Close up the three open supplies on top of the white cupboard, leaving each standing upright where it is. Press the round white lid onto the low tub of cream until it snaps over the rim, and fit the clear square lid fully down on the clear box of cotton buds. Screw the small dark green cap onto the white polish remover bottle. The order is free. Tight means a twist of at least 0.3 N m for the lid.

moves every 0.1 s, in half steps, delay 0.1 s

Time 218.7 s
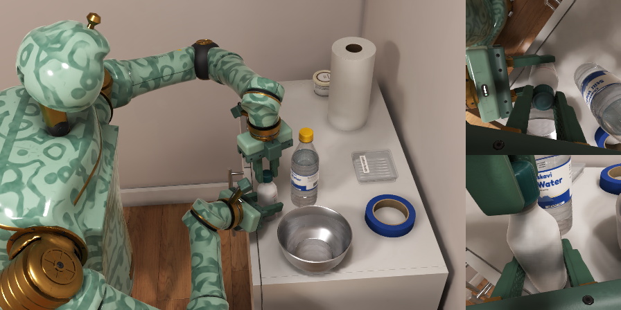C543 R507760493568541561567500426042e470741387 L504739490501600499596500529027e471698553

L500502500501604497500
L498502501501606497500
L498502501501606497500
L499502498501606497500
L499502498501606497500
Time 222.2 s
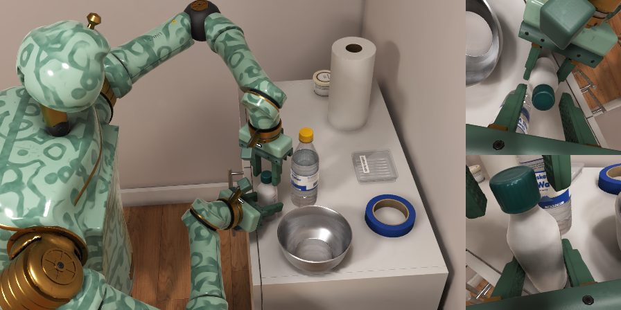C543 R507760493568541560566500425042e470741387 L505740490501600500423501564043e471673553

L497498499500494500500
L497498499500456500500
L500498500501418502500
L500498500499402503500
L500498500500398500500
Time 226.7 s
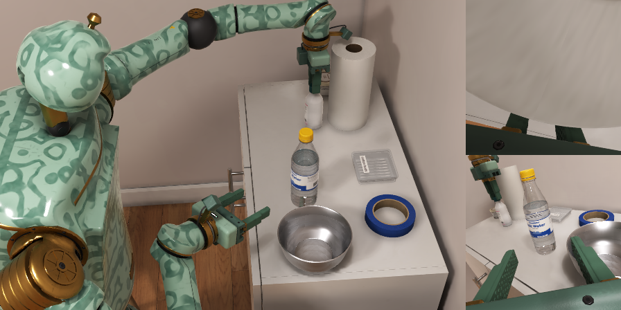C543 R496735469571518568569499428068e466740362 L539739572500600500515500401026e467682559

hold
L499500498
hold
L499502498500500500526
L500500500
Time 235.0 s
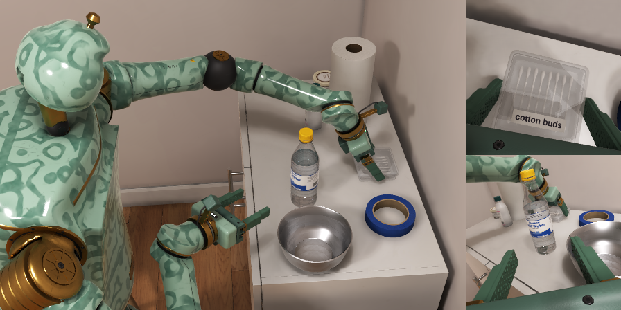C543 R496735469571518568569499428068e466740362 L574766526550587503504501400099e478700541

L497520499495500504500
L497524499495500504500
L497528499495500504500
L497532499495500504500
L497536499
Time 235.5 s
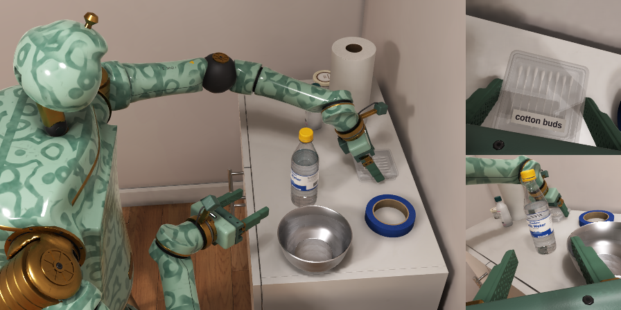C543 R496735469571518568569499428068e466740362 L574767526549587502504500400099e479700539

L497538499493500505500
hold
L497540497
hold
hold
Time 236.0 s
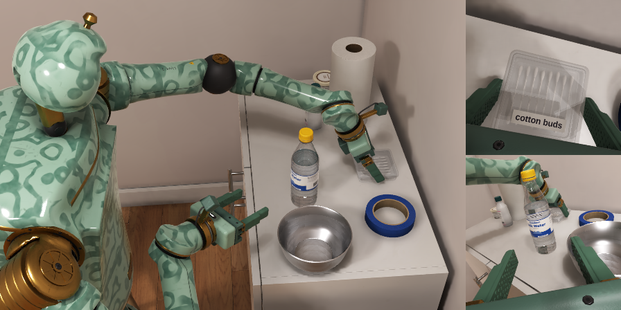C543 R495735469571518568569499428068e466740362 L574767526549587502504500400099e479701539

L497540497
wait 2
L497524499497500503500
L497512499498500501511
L497508499
L499492498
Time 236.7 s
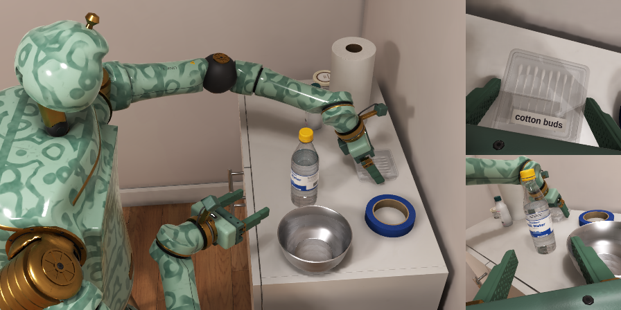C543 R496736469571518568569499428068e466740362 L574769526549587502504500400110e479701540

L495478498500500500500
L491464500
L485448505
L475436509499502498500
L461430520500506491500
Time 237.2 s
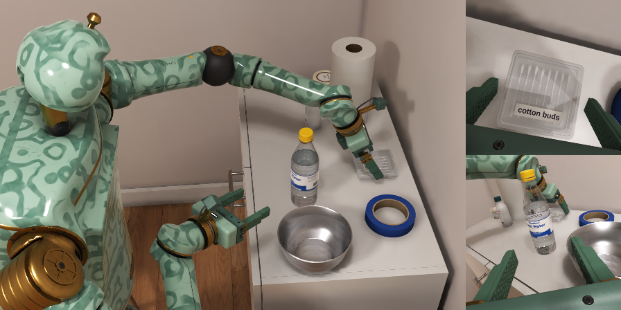C543 R496735469571518568569499428068e466740362 L571759526549587502504500400110e475694547

L446430530500510485500
L437434534499510483500
L432436534499510483500
L433442532499512474500
L433450527497514464500
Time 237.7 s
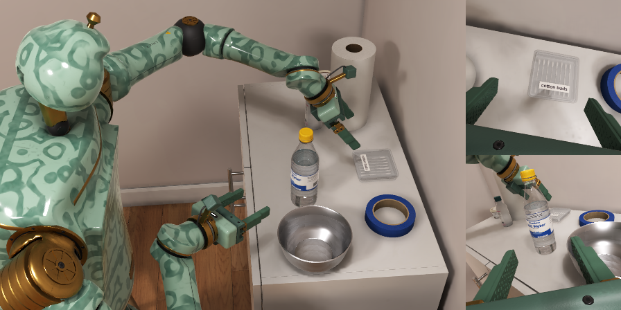C543 R496735469571518568569499428068e466740362 L556741535562578497495500400110e454688570

L437460521495514465500
L444468516497514469500
L457474510498510475500
L468482507496508482500
L485490505498504490500
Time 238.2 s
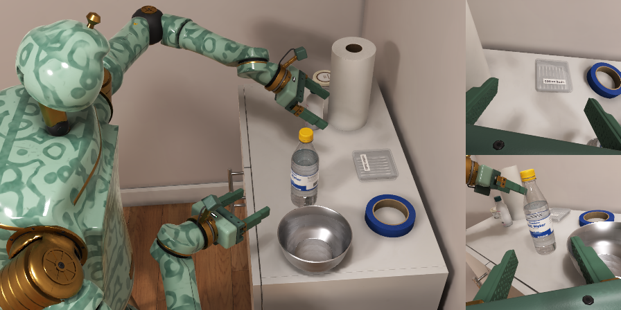C543 R496735469571518568569499428068e466740362 L541731539581557487484500401110e432689580

L494498501
hold
hold
hold
hold
L501500502
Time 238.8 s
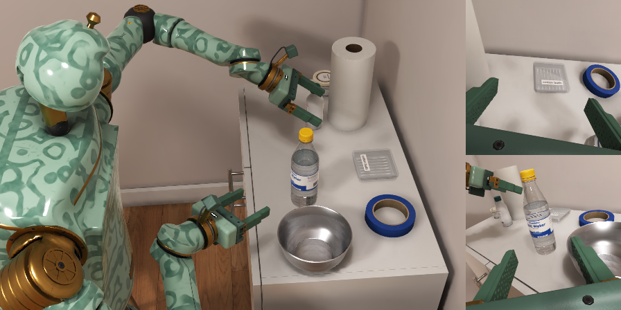C543 R496735469571518568569499428068e466740362 L540731540582555486483500401110e431689580

hold
L501500502
hold
hold
hold
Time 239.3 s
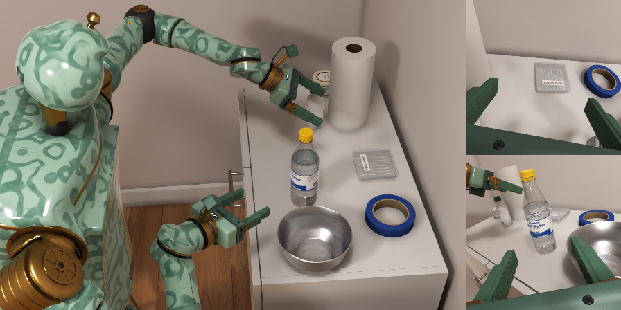C543 R496735469571518568569499428068e466740362 L540731540582555486483500401110e431689580

hold
hold
hold
hold
hold
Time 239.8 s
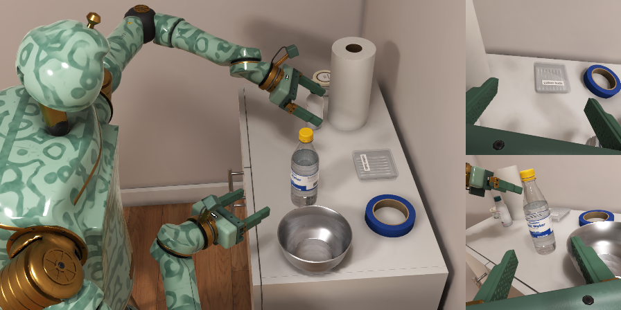C543 R496735469571518568569499428068e466740362 L540731540582555486483500401110e431689580

done
